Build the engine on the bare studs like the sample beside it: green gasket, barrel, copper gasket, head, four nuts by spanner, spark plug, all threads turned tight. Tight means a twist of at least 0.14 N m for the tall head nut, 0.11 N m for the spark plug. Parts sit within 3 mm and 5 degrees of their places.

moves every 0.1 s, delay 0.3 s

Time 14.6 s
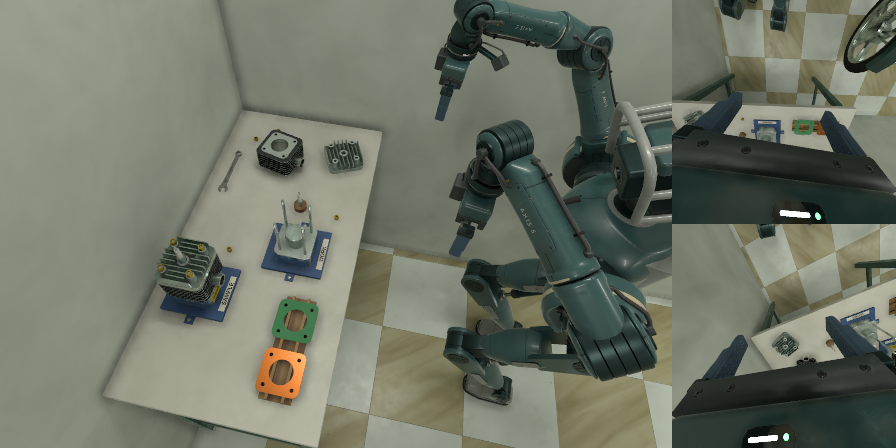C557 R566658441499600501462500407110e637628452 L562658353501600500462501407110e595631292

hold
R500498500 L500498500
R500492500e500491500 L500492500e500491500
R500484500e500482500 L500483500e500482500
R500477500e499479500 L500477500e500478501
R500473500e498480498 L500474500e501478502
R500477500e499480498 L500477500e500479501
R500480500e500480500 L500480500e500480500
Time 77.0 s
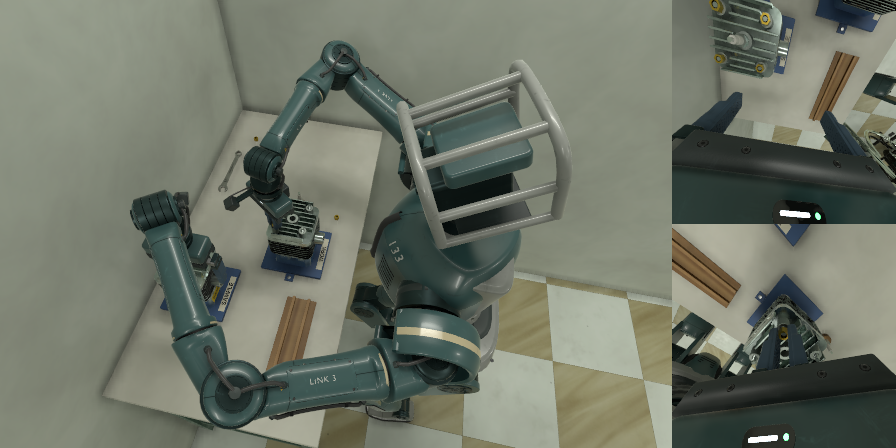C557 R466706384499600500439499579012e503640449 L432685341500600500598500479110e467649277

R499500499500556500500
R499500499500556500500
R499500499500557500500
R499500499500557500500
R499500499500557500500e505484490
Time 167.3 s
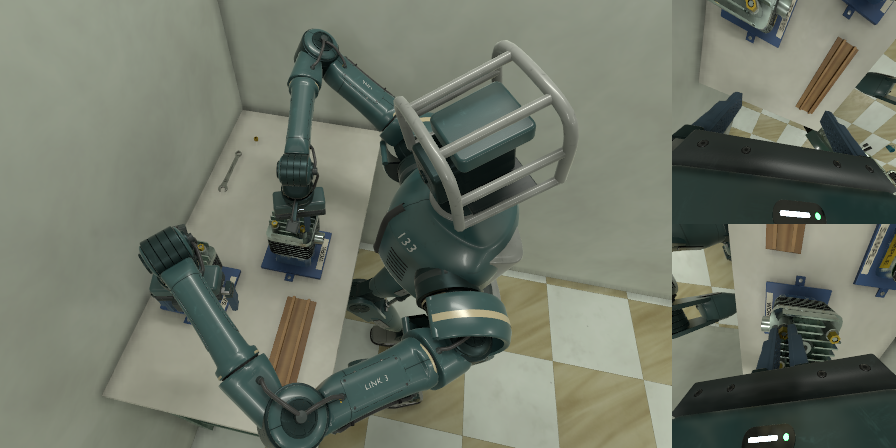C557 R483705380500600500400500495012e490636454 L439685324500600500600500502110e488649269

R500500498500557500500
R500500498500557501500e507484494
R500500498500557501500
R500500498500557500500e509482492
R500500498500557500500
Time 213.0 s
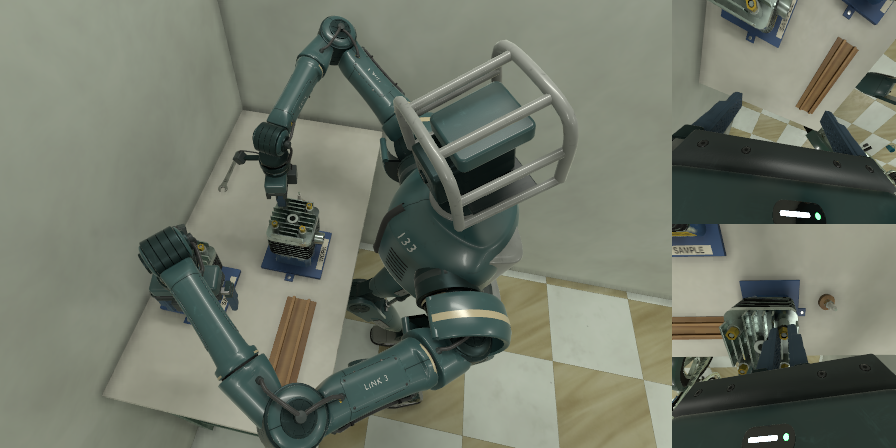C557 R469705401500600500508500600012e501637468 L439685324500600500600500502110e488649269

R501500499500551499500e503489494
R501500498500552499500
R500500498500548500500
R500500498500529500500
R500500498500509500500
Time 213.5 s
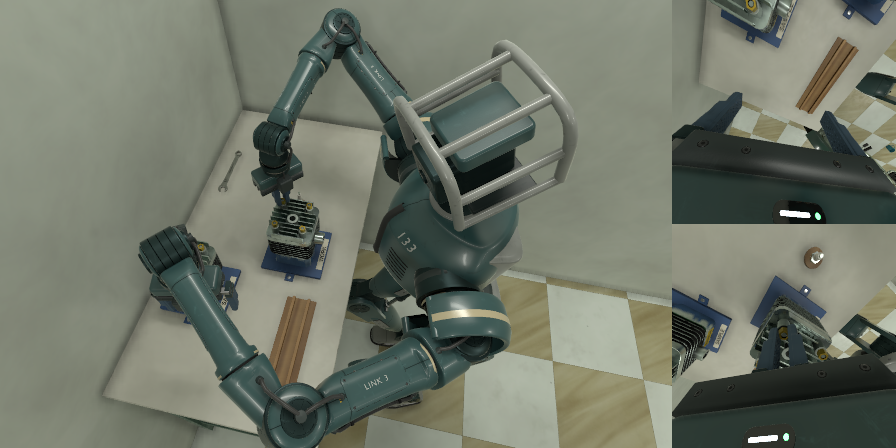C557 R469705401500600499587500549012e503631466 L439685324500600500600500502110e488649269

hold
hold
R500500500500500500500
hold
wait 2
R500500499500500500510
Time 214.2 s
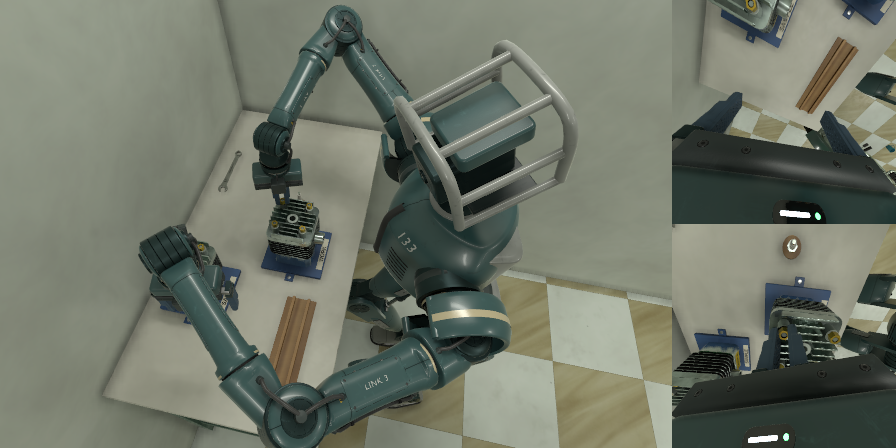C557 R469705401500600500599500514012e504629464 L439685324500600500600500502110e488649269

R500500499500500500509
hold
hold
R500500500500490500500
R500500500499468500500
R500500499499450500500
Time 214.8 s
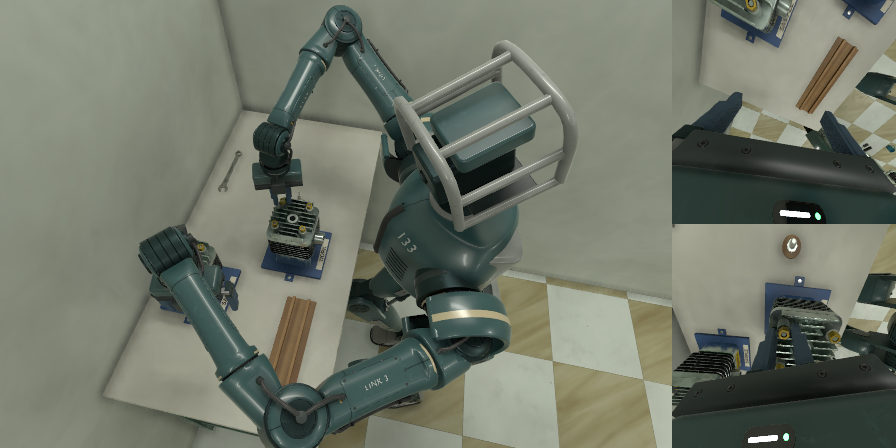C557 R469705401500600500599500514021e504629464 L439685324500600500600500502110e488649269

R500501500500444500500
R500500500500443500500e497509503
R500500500500443500500
R500500500499443500500
R500500500499444500500e497509504
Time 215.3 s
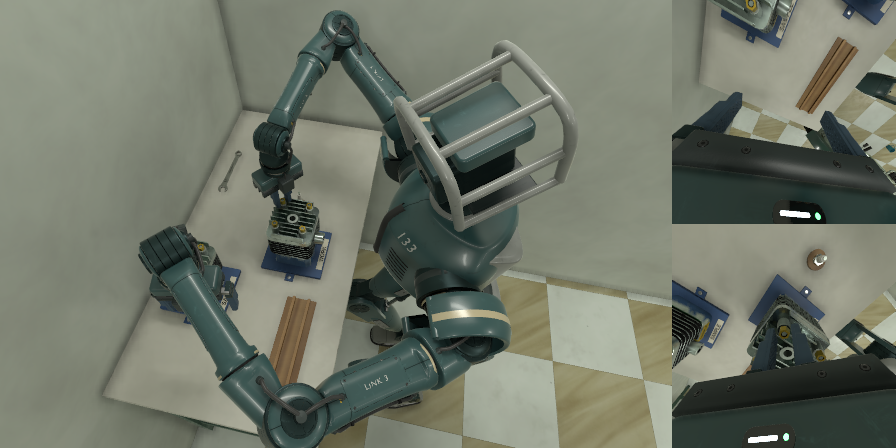C557 R469706401500600500570500571021e502633467 L439685324500600500600500502110e488649269

R499500500500443500500
R500500500500443500500
R500501500499444500500e499508503
R500500501499443500500
R500500500500443500500
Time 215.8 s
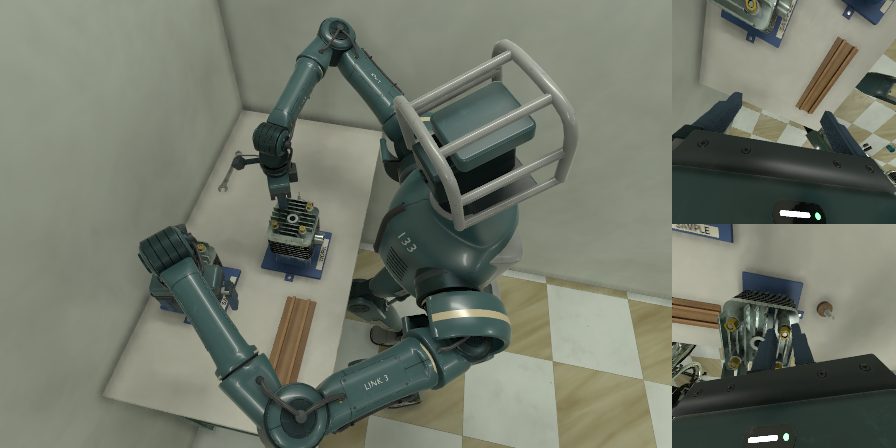C557 R469705401500600500469500595021e500638468 L439685324500600500600500502110e488649269

R500500500500443500500e498507502
R500500500500443500500
R500500500499443500500
R500500500499443500500e499506502
R500500500500444500500
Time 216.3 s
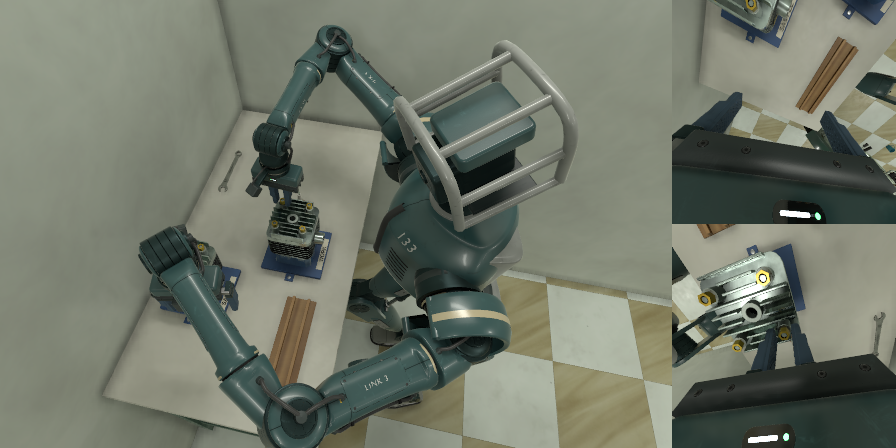C557 R469706401500600500401500516021e499643470 L439685324500600500600500502110e488649269

R500500500500443500500
R500500500500443500500e498506500
R500500500500443500500
R500500500500443499500
R500501500500443499500e499505502
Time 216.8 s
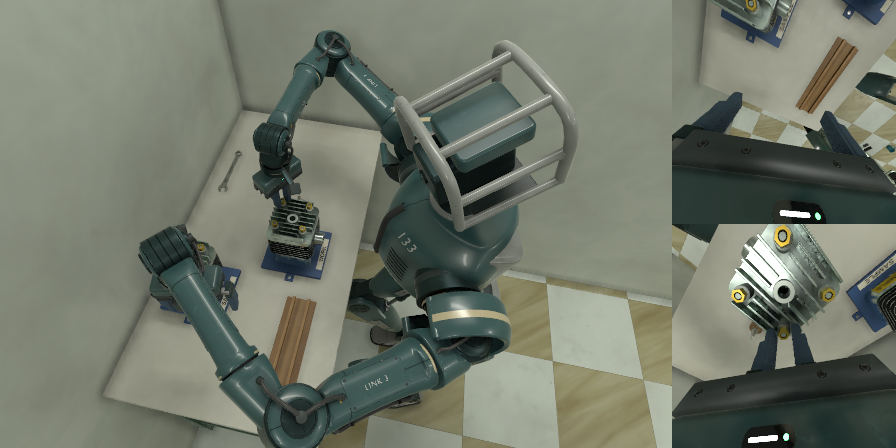C557 R469705401500600500440500420021e498647471 L439685324500600500600500502110e488649269

R500501500499443500500
R500500500499453500488
R500500500500475500500
hold
R500500500500499500500
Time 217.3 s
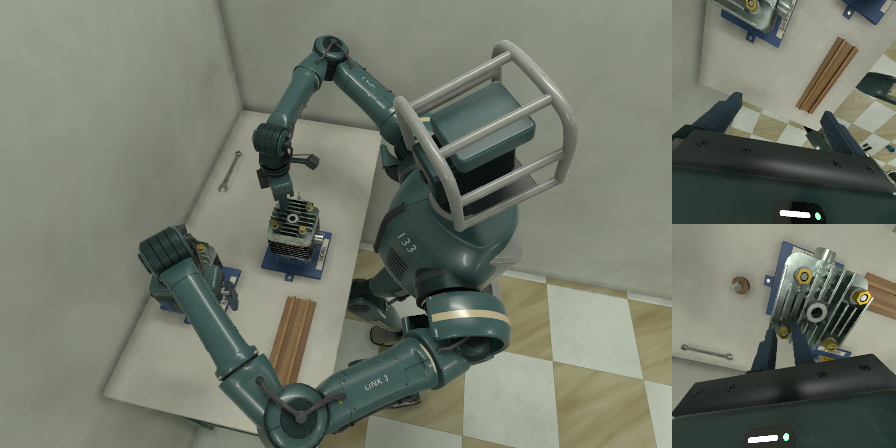C557 R469706401500600499543499410021e497651471 L439685324500600500600500502110e488649269

R500500500500509500500
R500500500500531500496e501494498
R500500500501549500500
R500500500501556500500
R500500500500557500500e502493499
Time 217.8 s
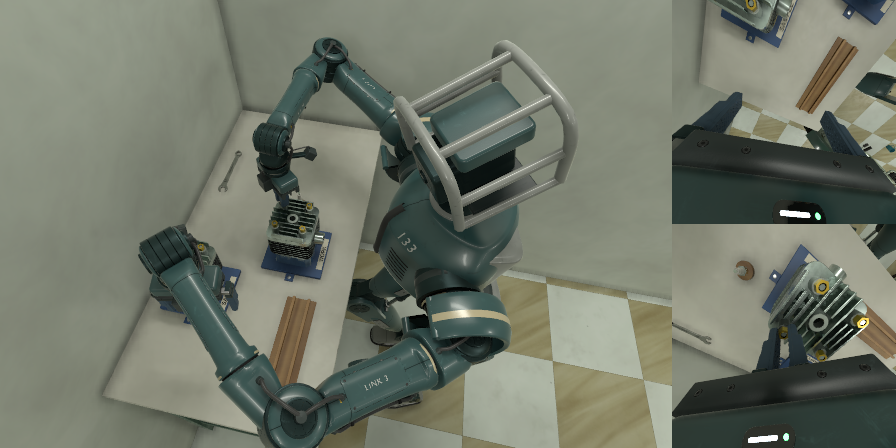C557 R469706401500600499558499418012e497652471 L439685324500600500600500502110e488649269

R500500500500557500500
R500500500500557500500
R500500500501557500500e502492499
R500500499501557500500
R500500499501556500500
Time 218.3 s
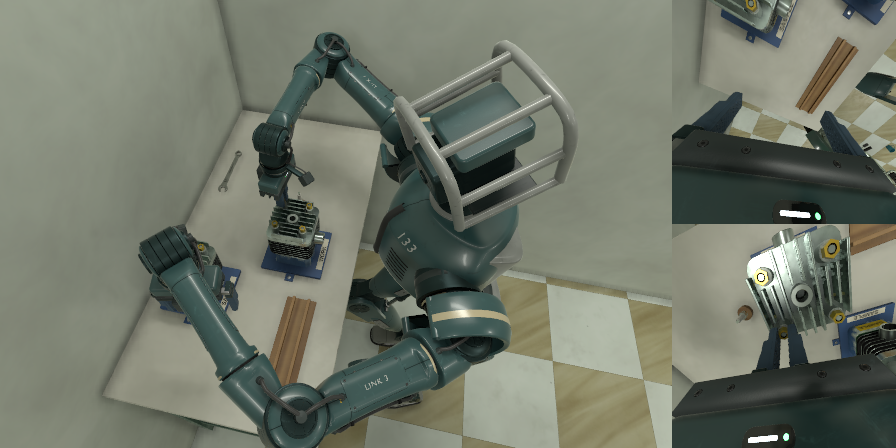C557 R469706401501600500460500408012e498648471 L439685324500600500600500502110e488649269

R500500499500557501500e502492498
R500500499500556501500
R500500499500556500500
R500500499500557500500e502491497
R500500499501556500500
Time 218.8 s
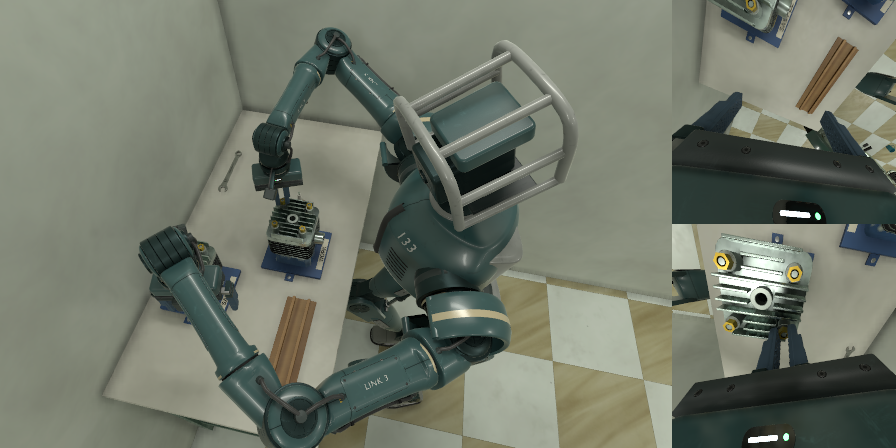C557 R469706401501600500400501492012e499644470 L439685324500600500600500502110e488649269

R500500499501556500500
R500500499500557500500e503491497
R499500499500557501500
R499500499501556500500
R499500499501556500500e502490496
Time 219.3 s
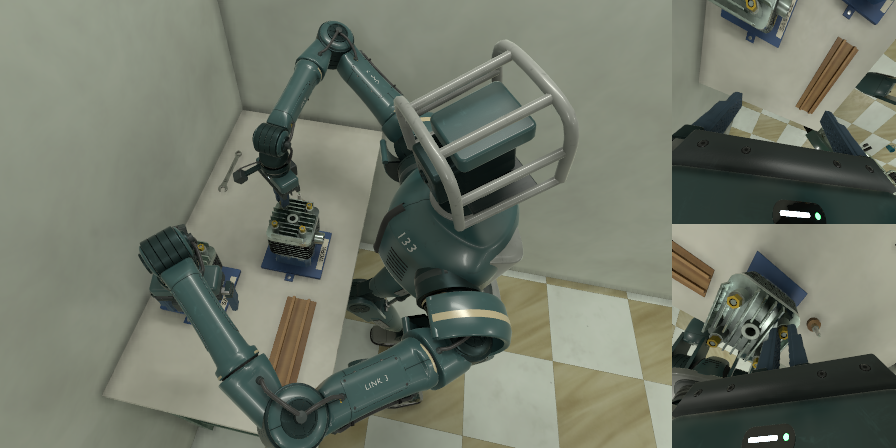C557 R469706401501600500446501584012e500640469 L439685324500600500600500502110e488649269

R499500499500557500500
R500500499500556501500
R500500499501556500500e504487494
R500500499501557500500
R500499499501548500500
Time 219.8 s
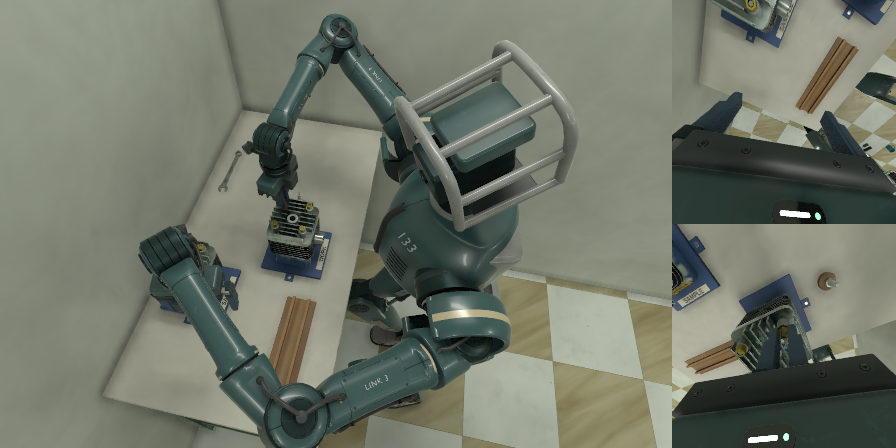C557 R469706401501600499550500587012e501635467 L439685324500600500600500502110e488649269

R500499499500525500500
hold
hold
R500499499500500500513
hold
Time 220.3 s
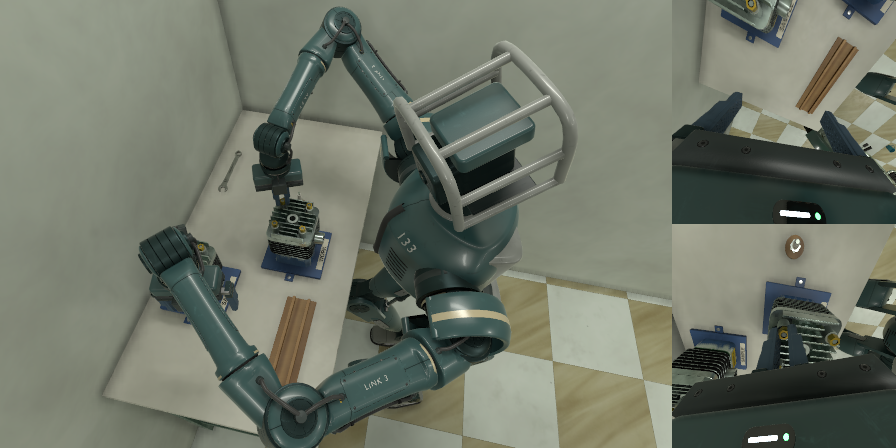C557 R469706401500600500598500518012e503630465 L439685324500600500600500502110e488650269

R500500500
hold
hold
hold
R500494500
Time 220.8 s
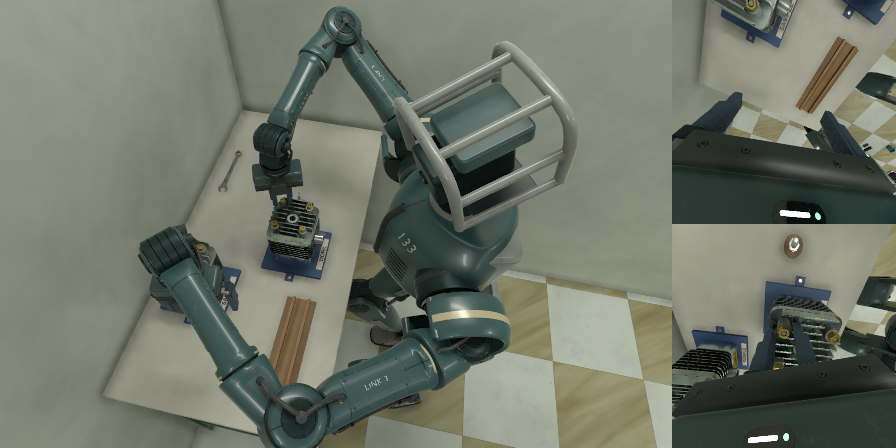C557 R469706401500600500598500517025e503629465 L439685324500600500600500502110e488649269

R498488503500500500505
R489489515500502500500
R479494530500505500500
R472506541500506500500e505522521
R468518546500507500500e501535524
R466525548500507500500
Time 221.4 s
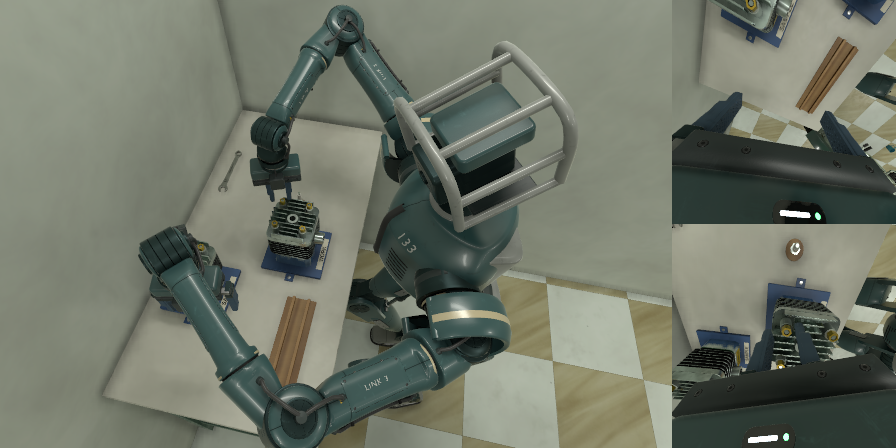C557 R467702403500600500599500516030e505630466 L439685324500600500600500502110e488650269

R467527547500507500500e499527512
R467527546501507500500e497525508
R467528546501507501500
R467528546500507501500
R468528545500507501500
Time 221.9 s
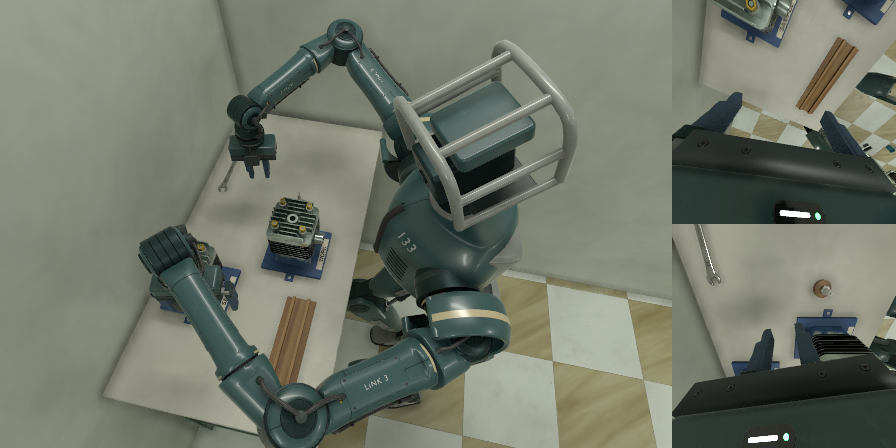C557 R449711428501600499600499503030e506644476 L439685324500600500600500502110e488649269

R468528543501506501500
R469527541501506501500
R472524536500506501500
R475521532500505501500
R479517526500504501500
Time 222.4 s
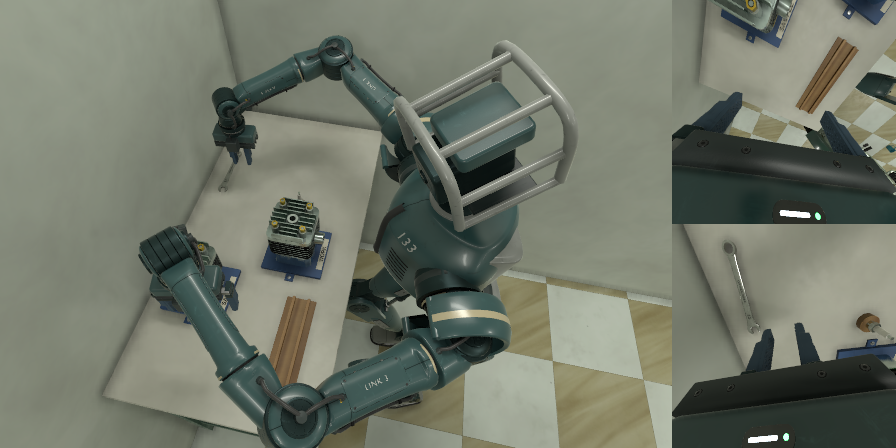C557 R431727453501600500599499490030e501655476 L439685324500600500600500502110e488649269

R484514519500503501500
R490508510
R496502503
hold
hold
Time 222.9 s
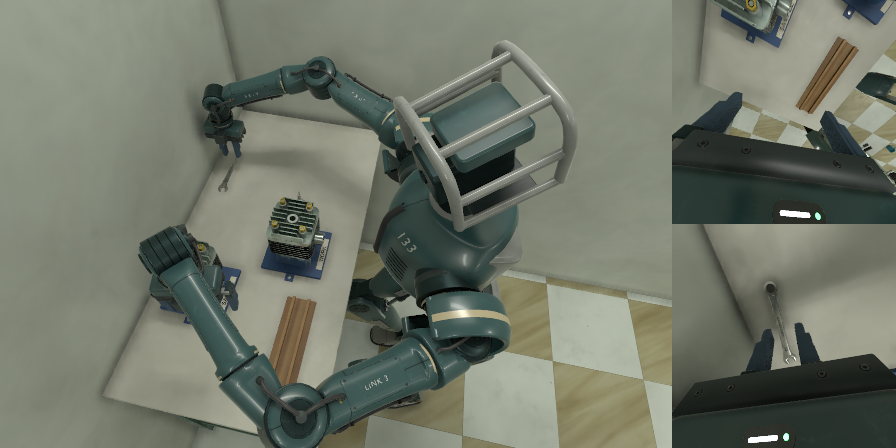C557 R419738470500600499598499481030e492664469 L439685324500600500600500502110e488649269

hold
hold
R501508509507501499500
R502516517513501497500
R502519515513501497500
R501518510512501498500
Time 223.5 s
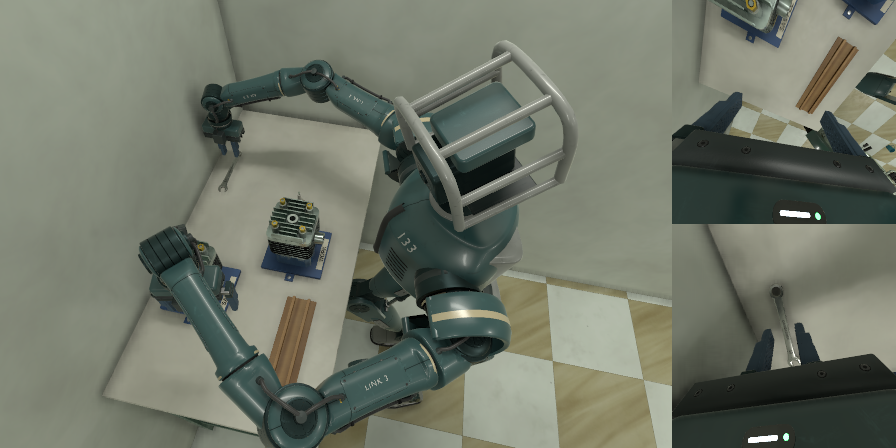C557 R418739471500600500598500481030e491665468 L439685324500600500600500502110e488649269

R501514505507501499500
R500510502
R500506500
hold
hold
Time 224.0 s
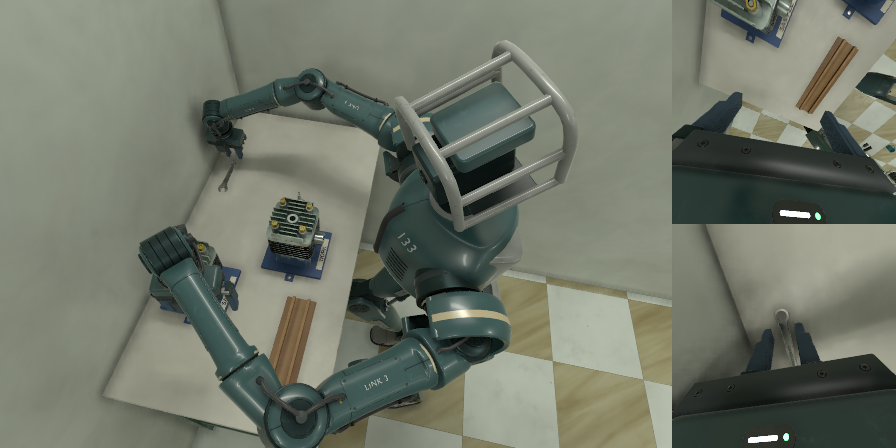C557 R419748477504598520598500479030e488668464 L439685324500600500600500502110e488649269

hold
hold
R500501500
R500502500
R500504500
R500505500
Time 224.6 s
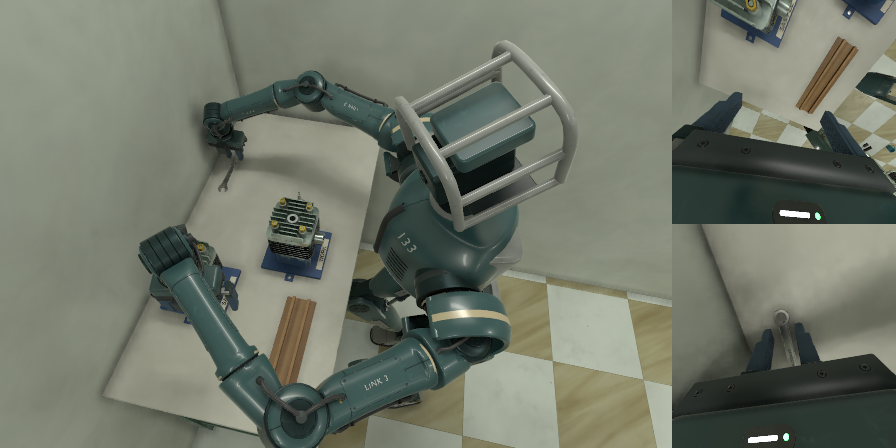C557 R419749477504598520598500479030e488669463 L439685324500600500600500502110e488649269

R500506500
R500506500
R500500500
hold
hold
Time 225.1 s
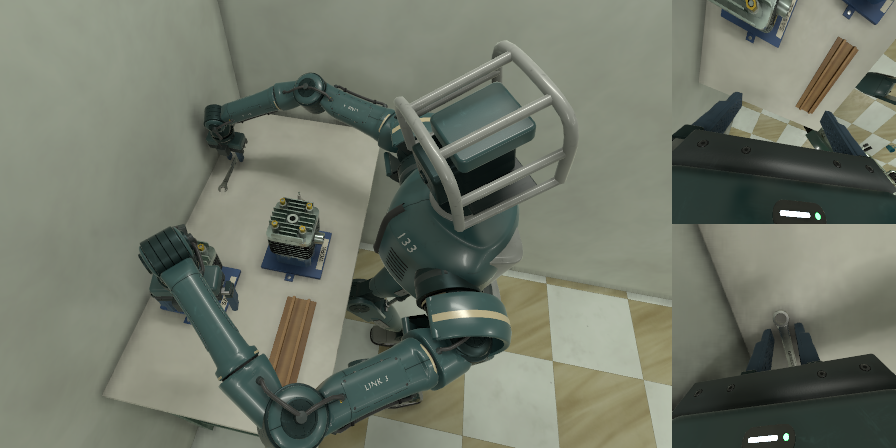C557 R419751477504598520598501479030e487670463 L439685324500600500600500502110e488649269

hold
hold
hold
R500500501500500500470
hold
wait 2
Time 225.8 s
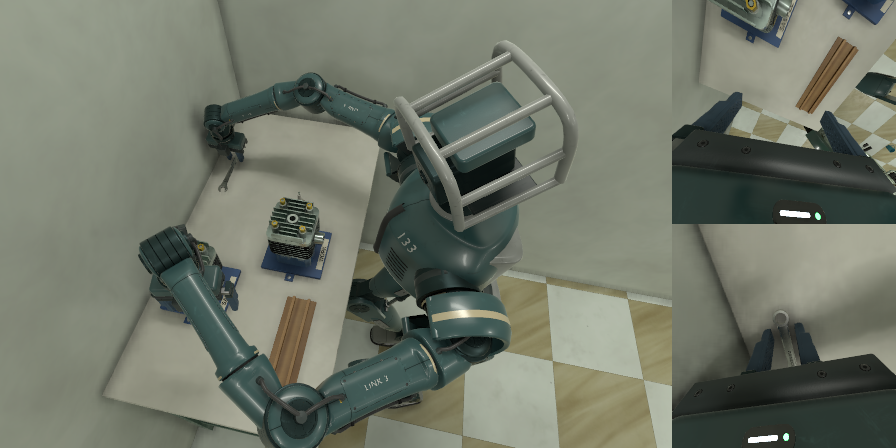C557 R419751477504598520598500479030e487670463 L439685324500600500600500502110e488649269

hold
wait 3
R500494500
R501486498500498499500
R507474490500487500500
R513464479498475500500
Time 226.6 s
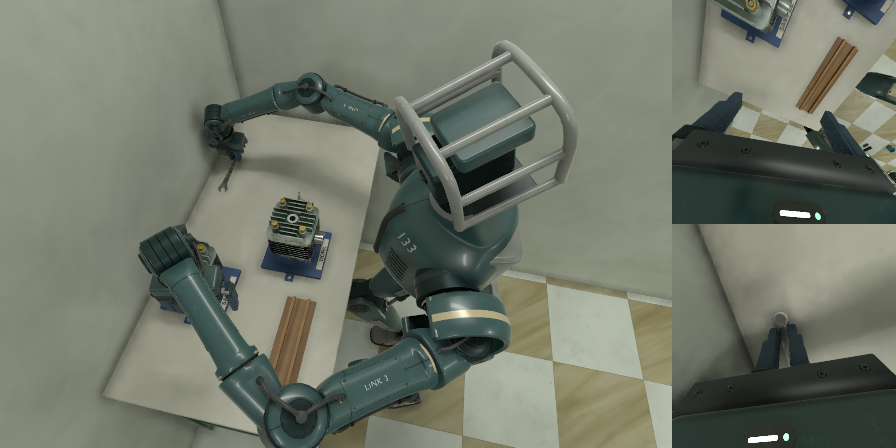C557 R419751478504598520598500479014e487670463 L439685324500600500600500502110e488649269

R519459471497469500500
R523460465497466499500
R526462461497465499500
R527463459497465498500
R527464458498465498500
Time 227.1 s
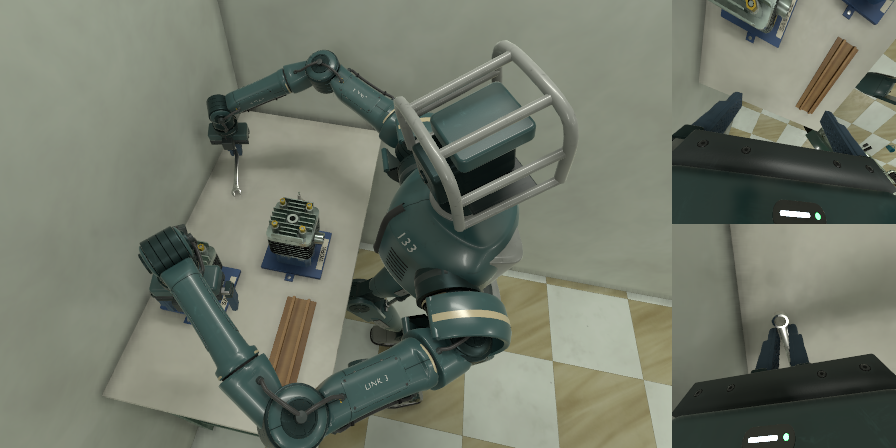C557 R424735470497598519599501511014e496659472 L439685324500600500600500502110e488649269

R527465458498465498500
R529467456498464497500
R530470456498464497500
R531472454498465497500
R532475453498465497500
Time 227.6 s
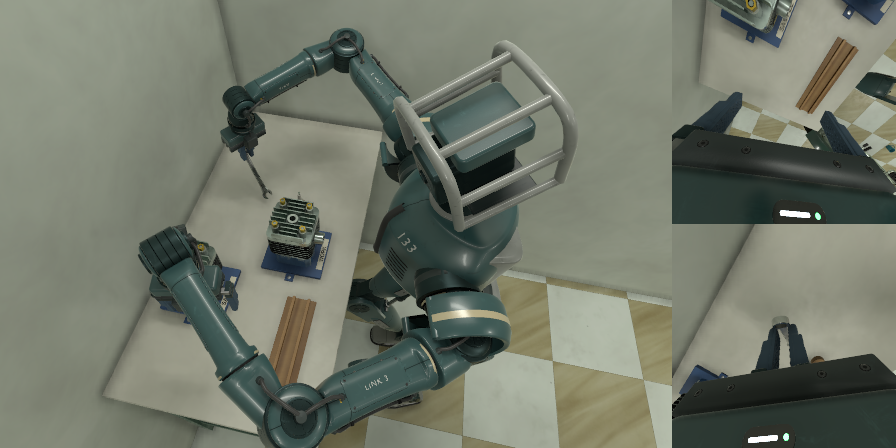C557 R439715447489599510571500571013e509651481 L439685324500600500600500502110e488649269

R533479452499464497500
R533482451499464497500e491485488
R534486450500465496500e487483484
R535489449500465496500e483484480
R534493450500465497500e481486477
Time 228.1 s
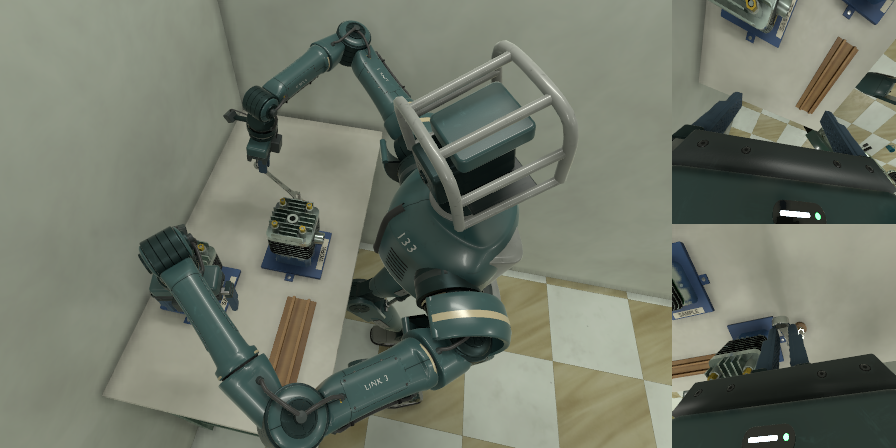C557 R457700422490599501510500599013e510646480 L439685324500600500600500502110e488649269

R533496453500467497500e479487474
R530500457500471497500e479489473
R524504464500475498500
R519509473500480498500
R512512483500486498500
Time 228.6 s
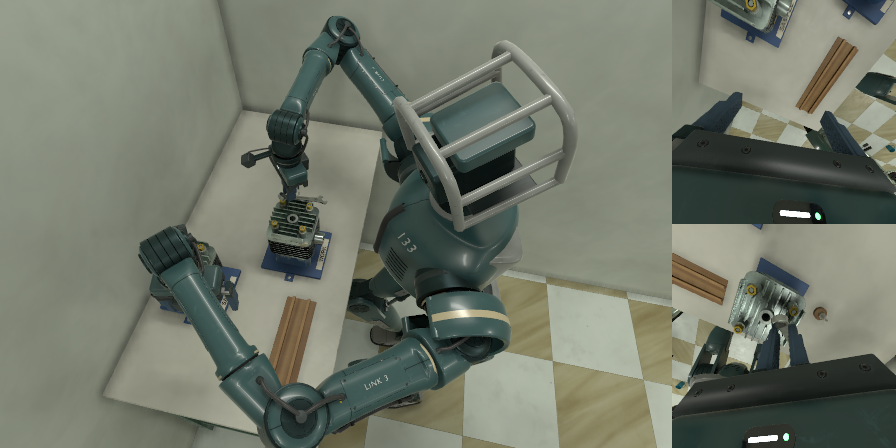C557 R476695396495600498447499585013e501637469 L439685324500600500600500502110e488649269

R505508493500492499500
R501503498
hold
R500500500500500500526
R495500503500495500500
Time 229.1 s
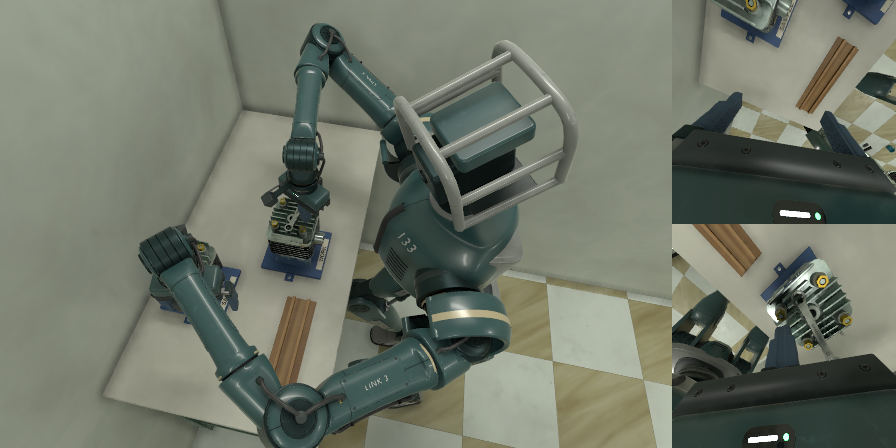C557 R485699383499600498422500562000e494636459 L439685324500600500600500502110e488649269

R488500507501489499500
R485501508501486499500
R486502508501486500500
R488506506501486500500
R490510505501486499500
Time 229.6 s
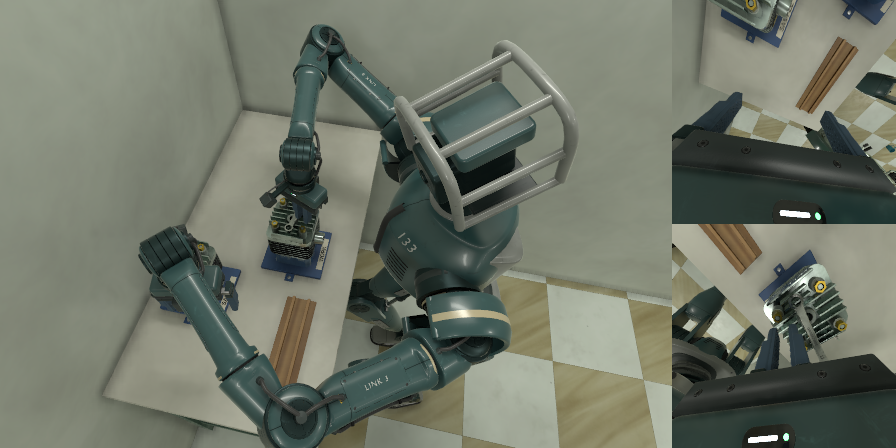C557 R483699385499600499417500555019e494637460 L439685324500600500600500502110e488649269

R494512503501491499500
R498512501500497500500
R500508500
hold
hold
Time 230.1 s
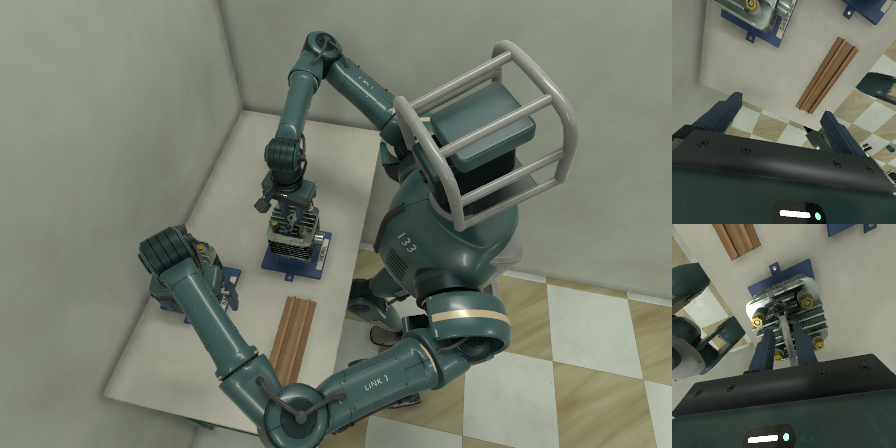C557 R477703388501600500406500534026e492642461 L439685324500600500600500502110e488649269

hold
R500501500
R500502501
R500504501
R500505500
R501505500
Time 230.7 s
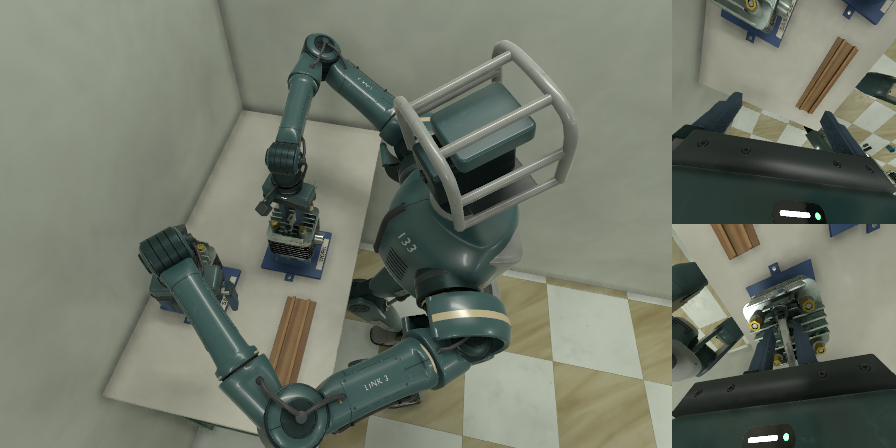C557 R477705388500600500406500533026e492643461 L439685324500600500600500502110e488649269

R501505500
R500506500
R500500500
hold
hold
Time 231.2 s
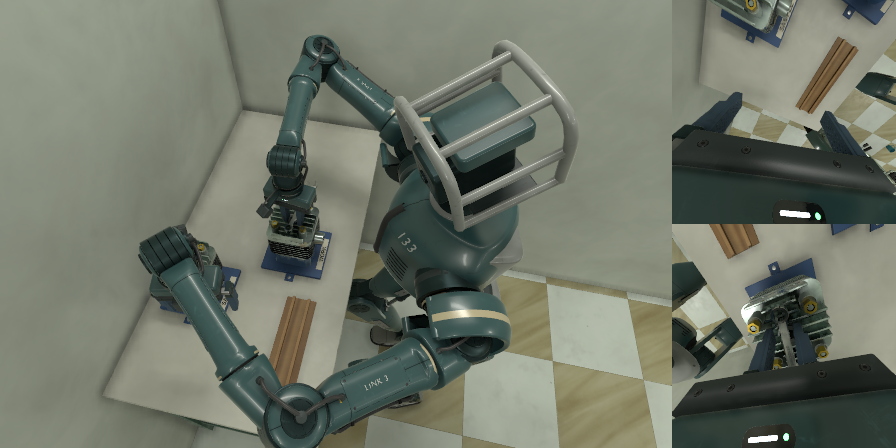C557 R477708388500600500406500533026e491644462 L439685324500600500600500502110e488649269

hold
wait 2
R500500500500500500474
hold
hold
R499500500
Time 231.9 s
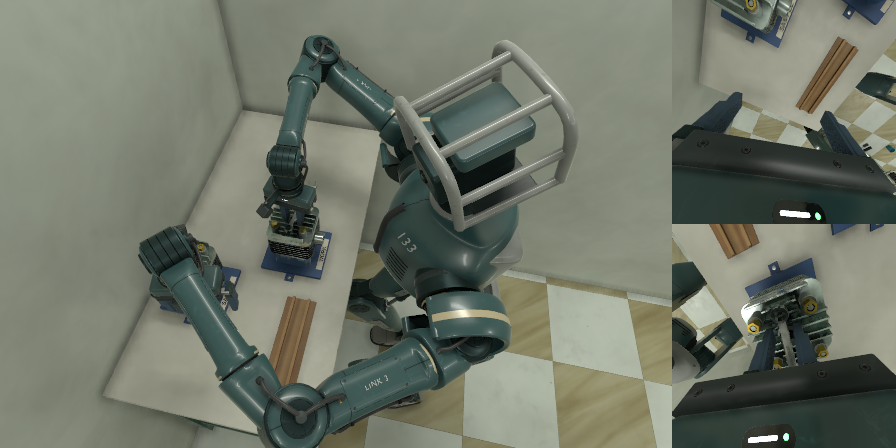C557 R477708388500600500406500533026e491644462 L439685324500600500600500502110e488649269

hold
hold
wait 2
R500489500
R502478502501498500500
R508471511504488499500
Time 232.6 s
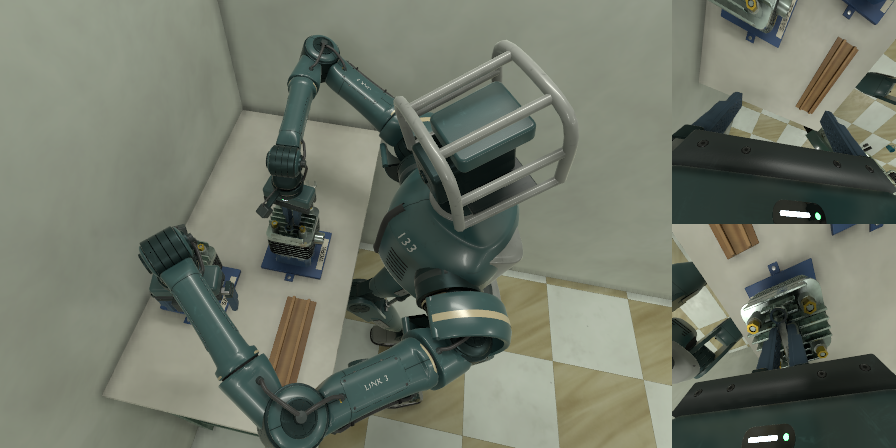C557 R477708388500600500406500533012e491644462 L439685324500600500600500502110e488649269

R513471522508478498500
R517482530510475498500
R518496531509477499500
R512509523507482500500
R506515513506486500500e502503504
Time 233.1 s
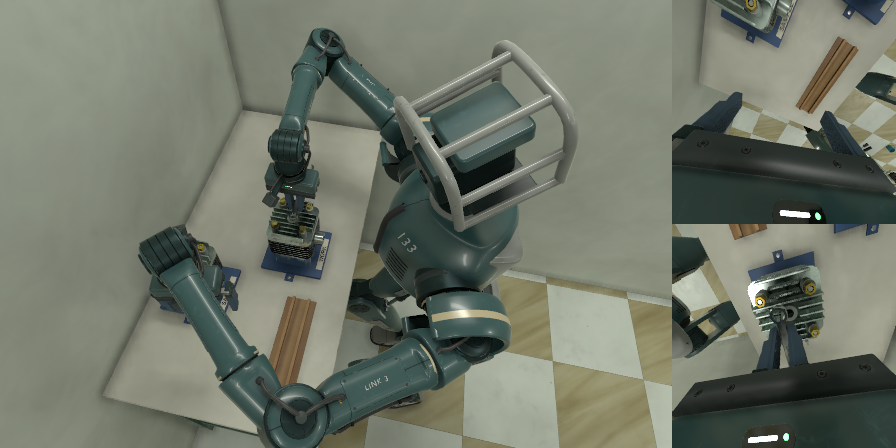C557 R480696393500600506401499516012e495640464 L439685324500600500600500502110e488649269

R503513505504492500500
R501507501
hold
hold
hold
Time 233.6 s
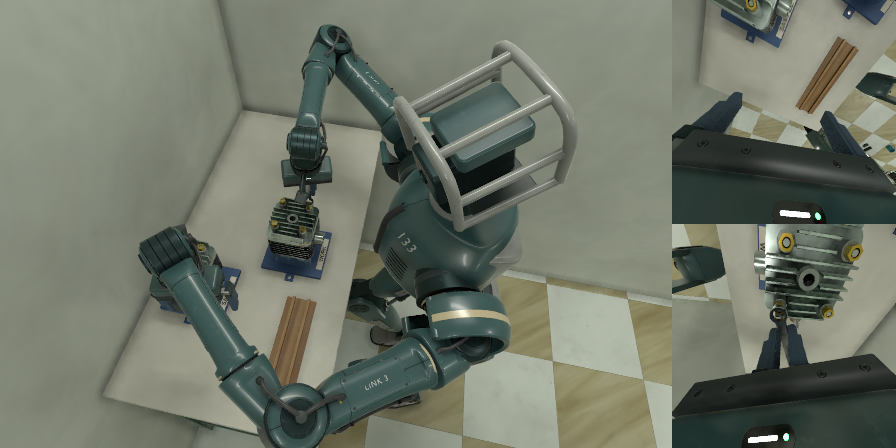C557 R485700403497598518401500484012e498642468 L439685324500600500600500502110e488649269

R500501499
R499503499
R498505499501500500500
hold
R499501500
R500501500
